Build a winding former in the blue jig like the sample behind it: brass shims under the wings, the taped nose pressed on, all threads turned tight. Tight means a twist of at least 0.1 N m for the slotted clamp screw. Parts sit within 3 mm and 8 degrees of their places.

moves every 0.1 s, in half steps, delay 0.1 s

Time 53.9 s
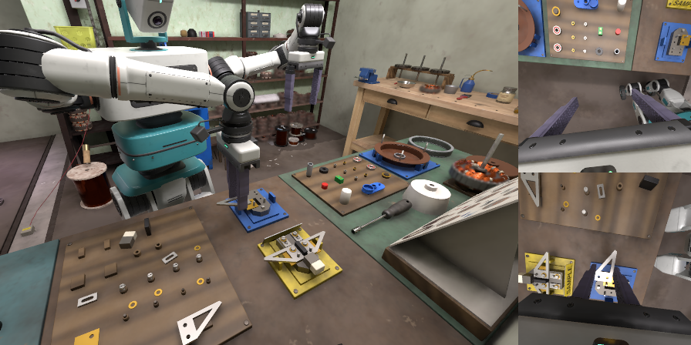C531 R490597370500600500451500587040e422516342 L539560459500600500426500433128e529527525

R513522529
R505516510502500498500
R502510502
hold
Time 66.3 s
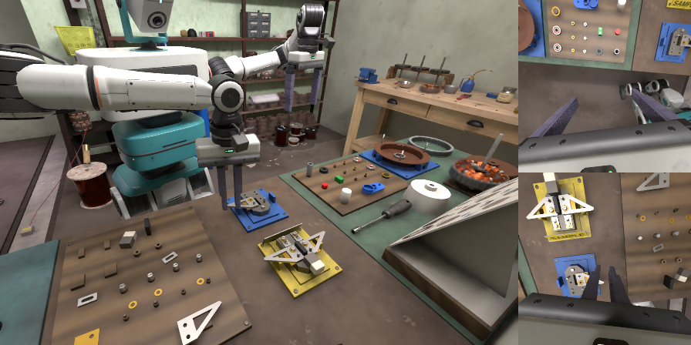C531 R484595360501600500403501477020e415520336 L539560459500600500426500433128e528527525

R439514400e429504468
R451522417
R467524441
R479528466
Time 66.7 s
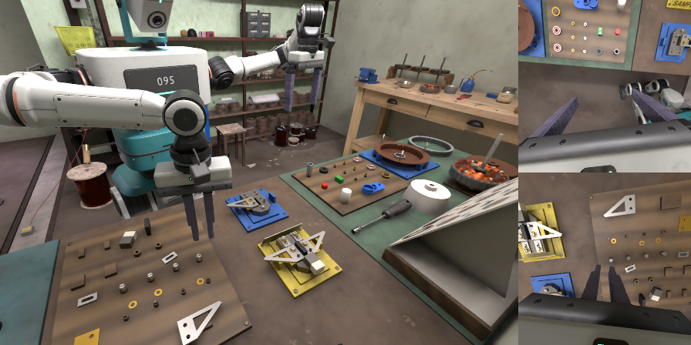C531 R471599340501600500403501477020e398522328 L539560459500600500426500433128e528527525

R491524485
R498516496
R500508498
hold
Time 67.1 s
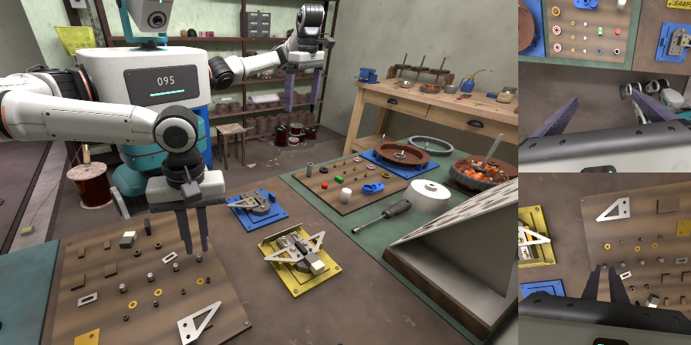C531 R470603336500600500403500477020e396525326 L539560459500600500426500433128e528527525

hold
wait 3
R500508502
R500516502
R500524502
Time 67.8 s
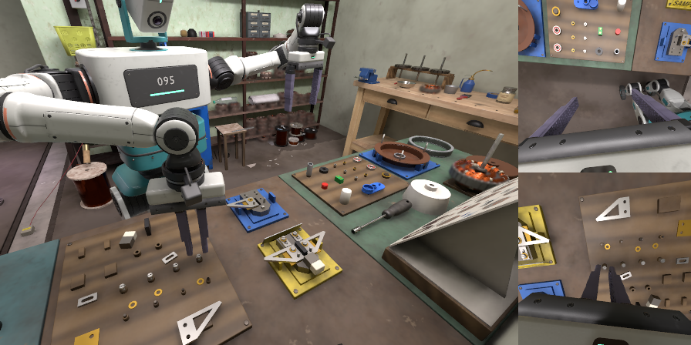C531 R469604336500600500403500477020e396525326 L539560459500600500426500433128e528527525

R500528502
R500522500
R500512500
hold
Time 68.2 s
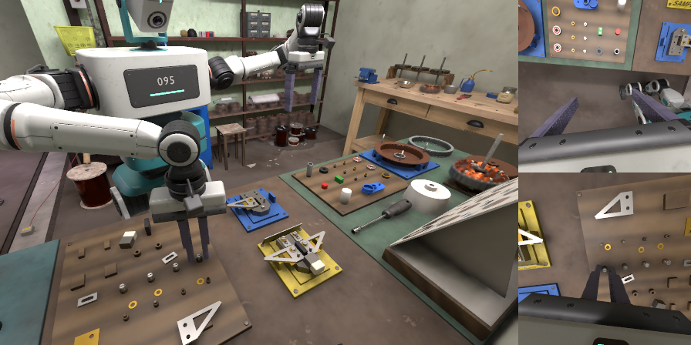C531 R469609337500600500403500477020e396528326 L539560459500600500426500433128e528527525

R500502500
R500500500500500500494
hold
hold
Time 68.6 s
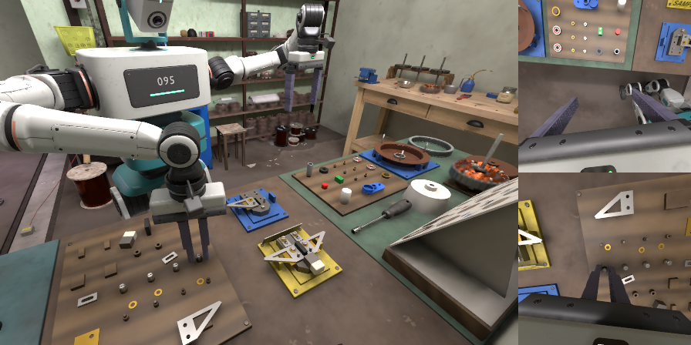C531 R469610337500600500403500477018e396528326 L539560459500600500426500433128e528527525

R500500500500500500495
hold
R500500500500500500497
hold
R500500500500500500497
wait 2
R500490500
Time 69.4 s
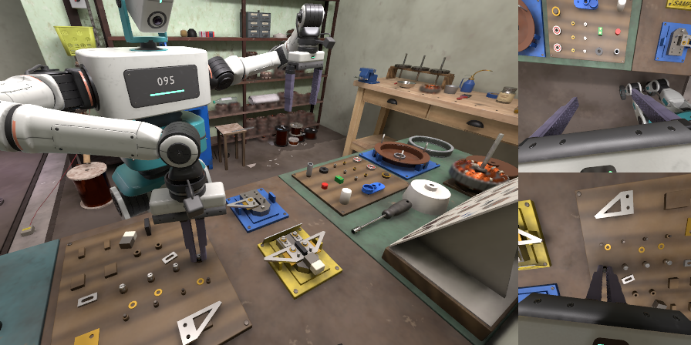C531 R469610337500600500403500477009e396528326 L539560459500600500426500433128e528527525

R500478500
R500464500
R502454502500498500500
R507450513500494500500
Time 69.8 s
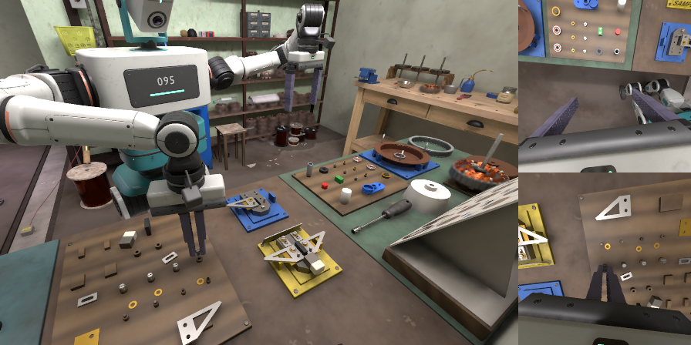C531 R470604337500600500403500476009e396526326 L539560459500600500426500433128e528527525

R518452528500490500500
R535460557500484500500
R549470583500480500500e562476528
R558482597500478502500
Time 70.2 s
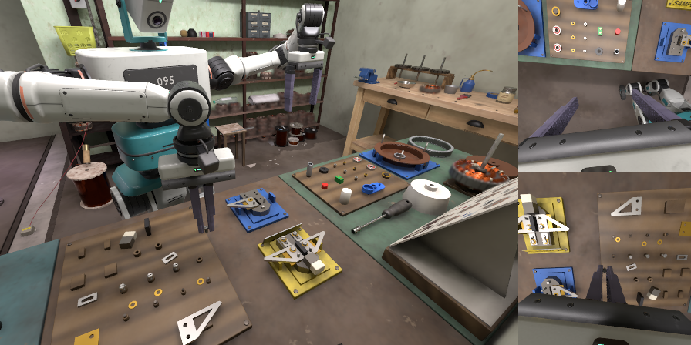C531 R475594346501600500406501467009e400522328 L539560459500600500426500433128e528527525

R561494604500478500500
R563502606500478500500
R561508604502478500500
R552516591502476500500
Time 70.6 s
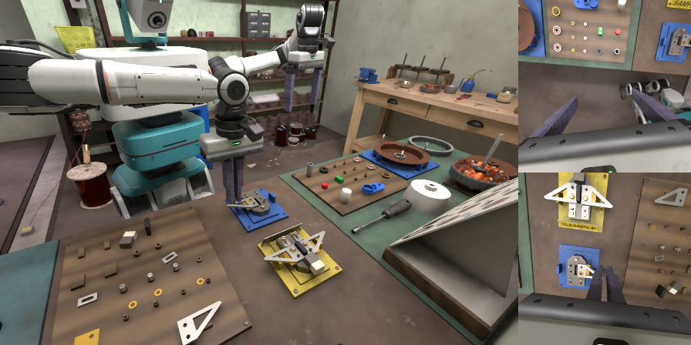C531 R488593369499600499412499452009e418519338 L539560459500600500426500433128e529527525

R542520570500478498500
R526524544500482498500
R514526523500488498500
R505522507500494498500
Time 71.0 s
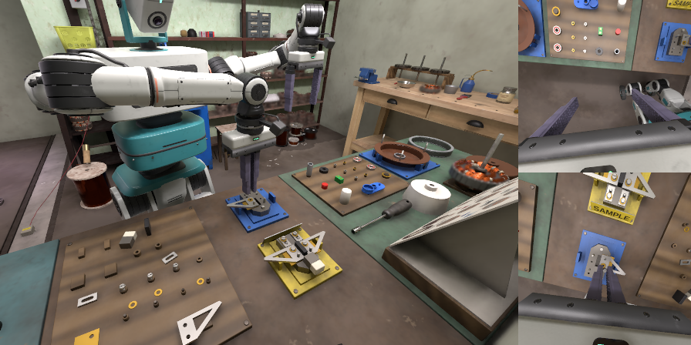C531 R496598382499600500421499439009e430523347 L539560459500600500426500433128e528527525

R502516502
R500510500
R498508500
R498504498
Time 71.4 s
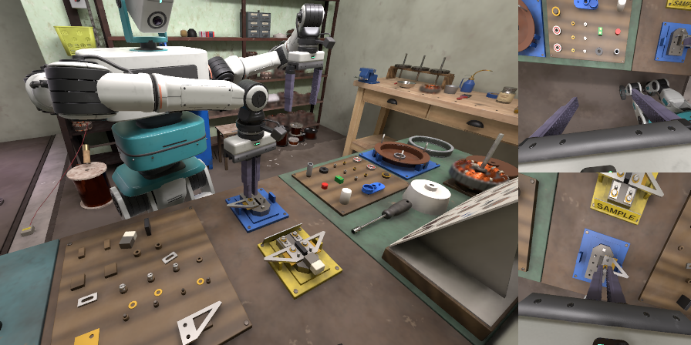C531 R497601383500600500422500438009e431525347 L539560459500600500426500433128e528527525

hold
hold
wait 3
R500502500
R500506500
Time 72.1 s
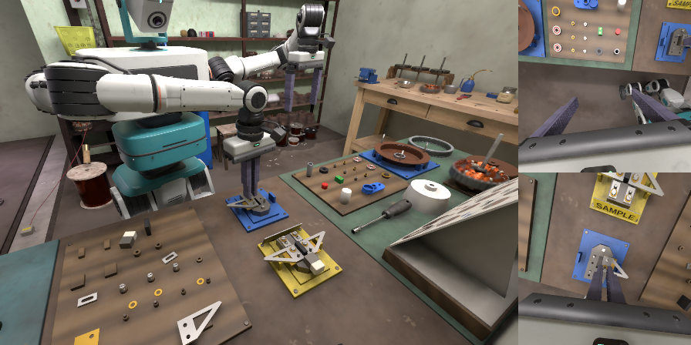C531 R496601382500600500422500438009e431525347 L539560459500600500426500433128e528527525

R500506500
R502506500
R502508500
R500508500
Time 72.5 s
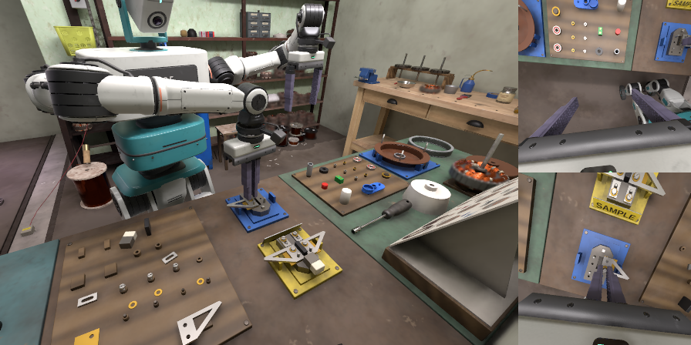C531 R497603382500600500422500438009e431525347 L539560459500600500426500433128e528527525

R500510500
R500508500
R500504500
hold
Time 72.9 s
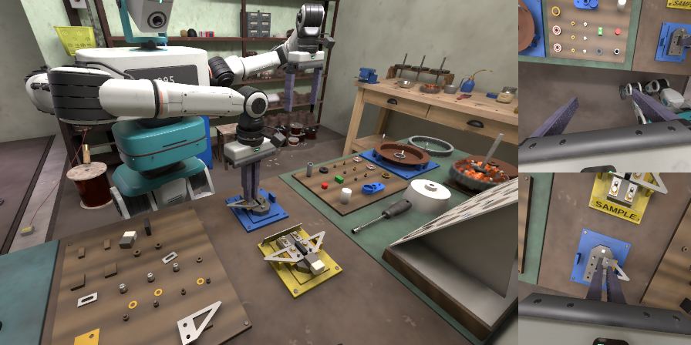C531 R497604382500600500422500438009e431526347 L539560459500600500426500433128e528527525

hold
R500502500500546500500e500490502
R500502500500584500500
R500498500500562500500
R500496500500522500500
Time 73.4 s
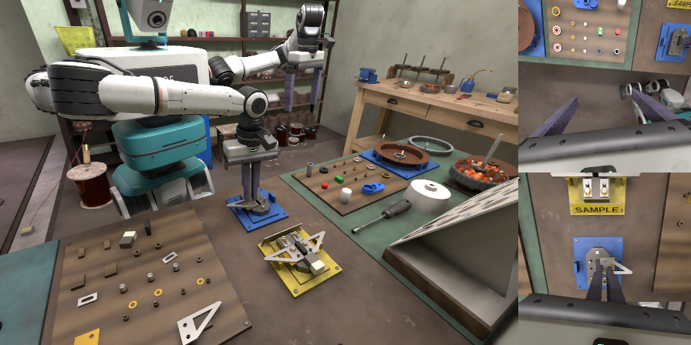C531 R497604382500600500404500471009e431525347 L539560459500600500426500433128e528527525

hold
hold
R500500500
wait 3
R500500500500500500507
hold
hold
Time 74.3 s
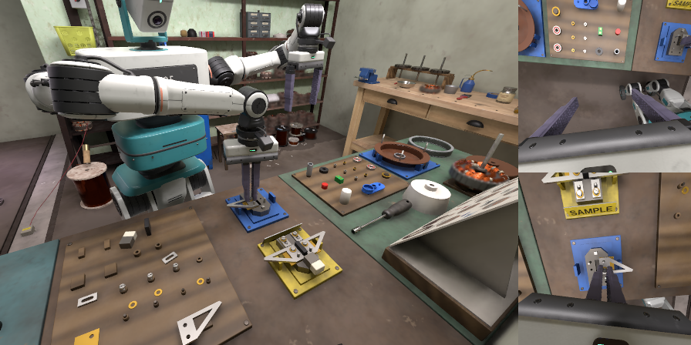C531 R497604382500600500403500475009e431525348 L539560459500600500426500433128e528527525

hold
R500496500
R500486500
R498480498500508500531
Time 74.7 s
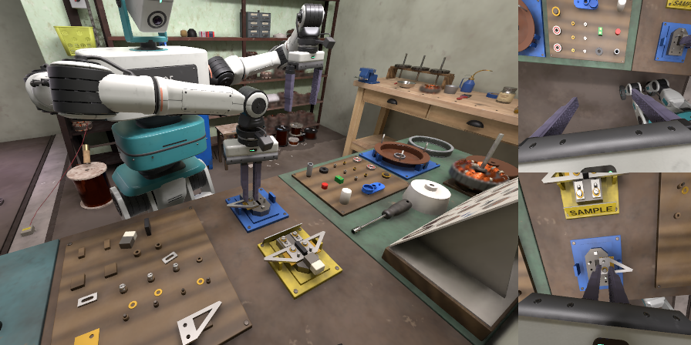C531 R497604382500600500403500475016e431524348 L539560459500600500426500433128e528527525

R495480491500528500500
R485480483500550500500
R475482468500572500500
R464484453500586500500
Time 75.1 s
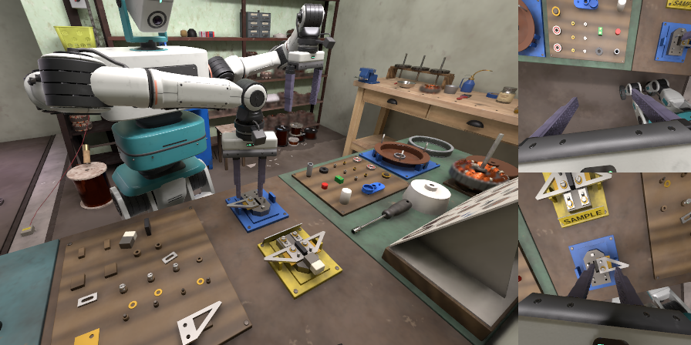C531 R495599381500600500400500495047e429521346 L539560459500600500426500433128e528527525

R455486440502590500500
R450488433502592500500e439476462
R448492431500592500500
R448494431500592500500
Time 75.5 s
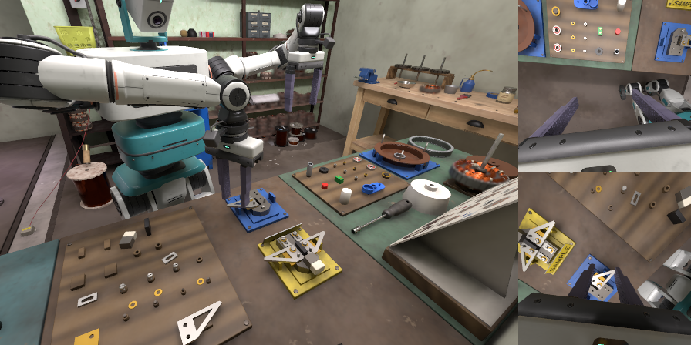C531 R486596368500600500419500558047e418517338 L539560459500600500426500433128e528527525

R448496431500592502500
R448498431500592502500
R450498431500590500500
R448498431500590500500e439484485
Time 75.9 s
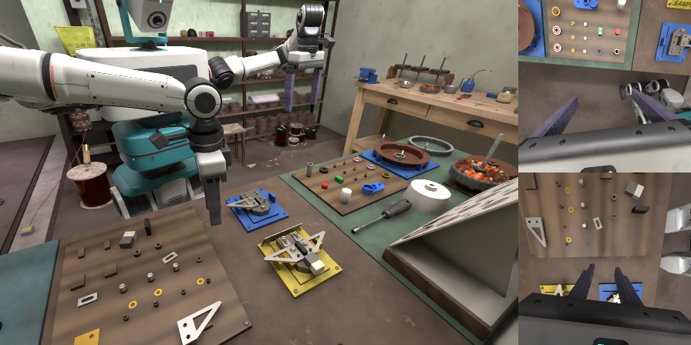C531 R474595353500600500476500597047e403514332 L539560459500600500426500433128e528527525

R448498431500592502500
R448500433500592502500
R448502431500590500500
R448500431500590500500
